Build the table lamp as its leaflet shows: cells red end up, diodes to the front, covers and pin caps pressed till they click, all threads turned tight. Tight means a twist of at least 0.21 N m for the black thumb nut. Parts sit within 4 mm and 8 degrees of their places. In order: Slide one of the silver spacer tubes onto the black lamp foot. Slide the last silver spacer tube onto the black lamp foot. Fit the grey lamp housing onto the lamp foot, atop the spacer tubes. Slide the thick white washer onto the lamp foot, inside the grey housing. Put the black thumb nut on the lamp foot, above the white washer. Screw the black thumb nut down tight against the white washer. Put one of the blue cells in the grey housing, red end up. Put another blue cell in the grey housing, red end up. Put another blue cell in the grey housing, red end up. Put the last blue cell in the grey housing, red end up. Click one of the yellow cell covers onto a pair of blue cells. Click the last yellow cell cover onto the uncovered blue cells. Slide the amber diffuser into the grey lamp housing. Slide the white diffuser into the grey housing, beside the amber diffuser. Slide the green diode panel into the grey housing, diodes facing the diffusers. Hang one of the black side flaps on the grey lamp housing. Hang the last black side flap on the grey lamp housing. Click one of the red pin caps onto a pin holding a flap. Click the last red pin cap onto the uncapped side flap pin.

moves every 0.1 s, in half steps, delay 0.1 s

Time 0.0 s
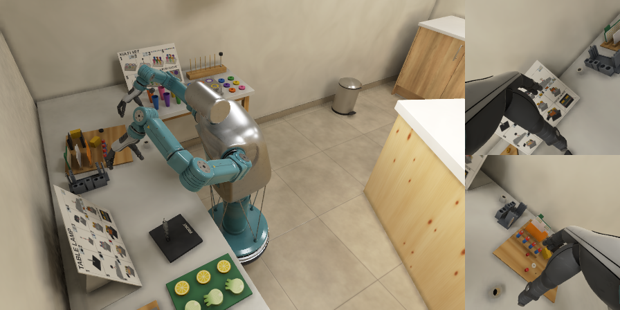C541 R378721583500600500408500460096t515488623i521606624m504606625e416711652 L403702468500600500592500539096t515512623i521394624m504394625e476684433

hold
L500502500
R500502500e504496502 Le501498498
Re506492505 L498502499
R500502500e510486507 Le505488498
Re512482508 Le508486497
Re516478509 Le510482498
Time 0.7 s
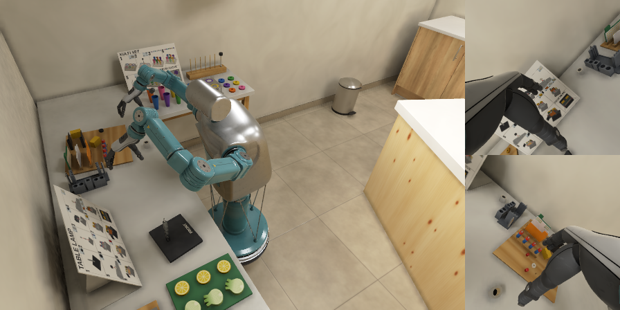C541 R378721583500600500408500460096t515488623i521606624m504606625e418708654 L403702468500600500592500539096t515512623i521394624m504394625e477682433

Re517474512 L500502500e510480498
Re517470510 Le510478498
Re517468510 Le510476498
Re517468510 Le510476498
Re517466510 Le512476497
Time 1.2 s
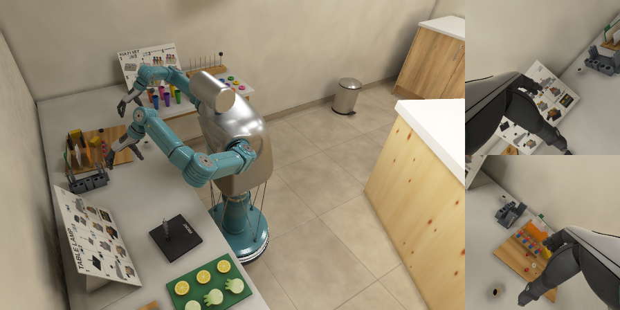C541 R378721583500600500408500460096t515488623i521606624m504606625e423701656 L403702468500600500592500539096t515512623i521394624m504394625e480676433

Re516466509 Le510476498
Re514468508 Le509476500
R500500500e513468506 Le509476500
Re511472505 L500500500e506478501
R500498500e509474504 Le506480501
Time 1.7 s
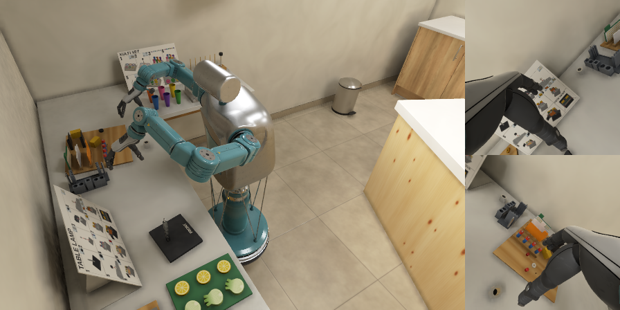C541 R378721583500600500408500461096t515488623i521606624m504606625e426692658 L403702468500600500592500539096t515512623i521394624m504394625e482669433

Re507478503 L502500501e504484500
R500498500 L500498500e504488500
Le504490500
hold
hold
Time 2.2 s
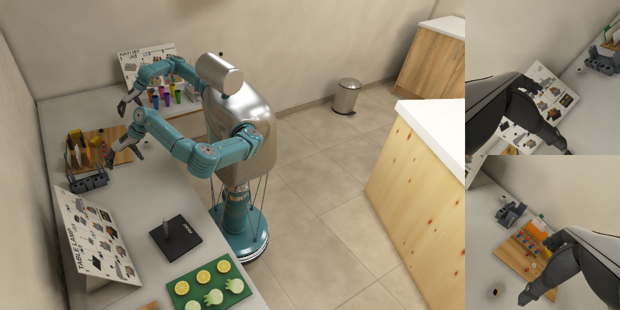C541 R378721583500600500408500460096t515488623i521606624m504606625e427689659 L403702468500600500592500539096t515512623i521394624m504394625e483666433

hold
R501504503496498498500t500505501i500495501m500494500 L519498491
R505512504493496497500t500511501i500489501m500489500 L539500482
R508518506489494495500t500511501i500488501m500488500 L556502473
R508520506487492494500t500513500i500488500m500488500 L570502466
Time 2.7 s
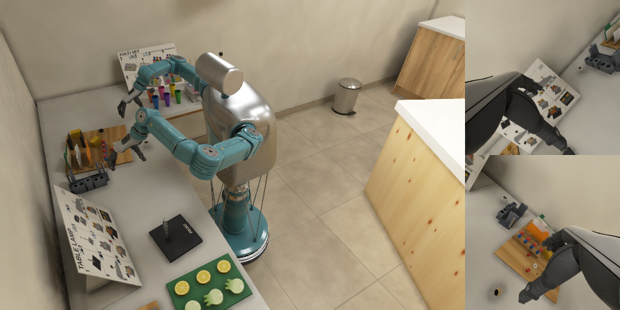C541 R379723583502600495409500458083t515497624i521595626m504597625e430690661 L410702465500600500592500539096t515512623i521394624m504394625e489667428

R507522508487490494500t500512500i500489500m500488500 L590504457
R508524506487490494500t500504500i500498500m500499500 L606506449
R508524506488492492500t501517500i500490500m500494500 L618506441
R508524506488492492500t500504500i500497500 L622506439e634532470
R506524507488492492500t500509500i500495500m500496500 L624506439
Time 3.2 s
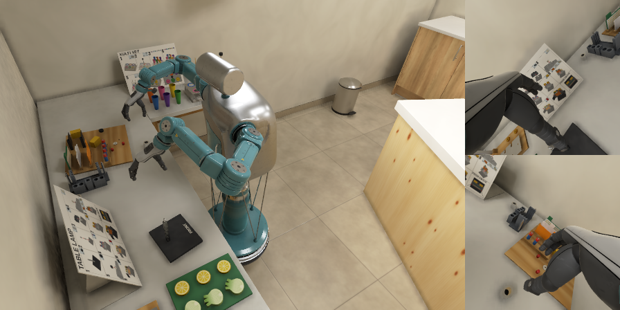C541 R382730584509598485413500450055t516514625i521583626m504586625e437691666 L438704450499600500592501539096t515512623i521394624m504394625e518675417

R507524508488492492500t501521496i500485498m500490498 L625508442
R507524508488492492500t500497500i500501500m500498500 L624508439
R508524506488492492500i500503500 L622506439
R506524505488492492500 L613506443
R506524505488492492500 L601506451
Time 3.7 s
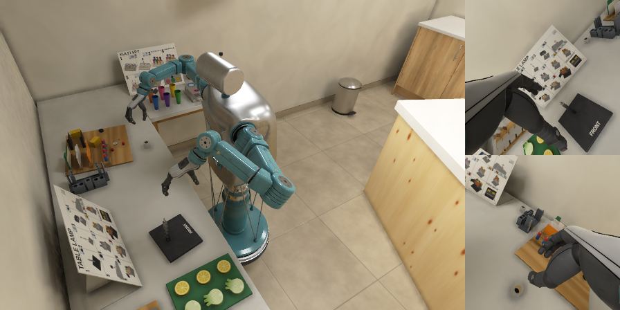C541 R384735585516596476417500445052t516514625i521581626m504582625e441692668 L467705436499600500592501539096t515512623i521394624m504394625e554691421

R506524507488492492500m500501500 L582504460
R506522507488492492500 L562502469e548542530
R505520504490492493500 L548502476
R505516504493494492500 L538502480
R503508503 L523502488
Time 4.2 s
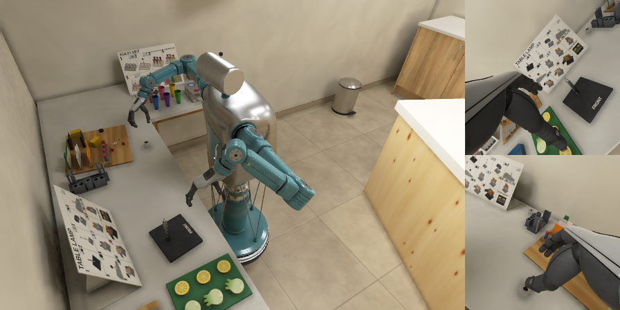C541 R386741587525591468421500439057t515511625i521583625m504583625e443692669 L485706427499600500592501539096t515512623i521394624m504394625e567701429

hold
L500500500
hold
hold
R499516502
